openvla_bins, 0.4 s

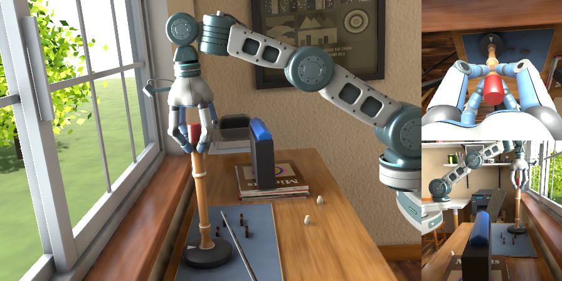R -35 9 942, 10 97 24, 80 -22 56, 23, tips 0 -19 157, 23 0 157, 0 23 157, -19 0 157. Base. Camera 536, -9 -97 -24

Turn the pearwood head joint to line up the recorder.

128 128 128 128 128 128 57 128 110 134 153 128 138 128 152 138 102 128 139 128 128 128
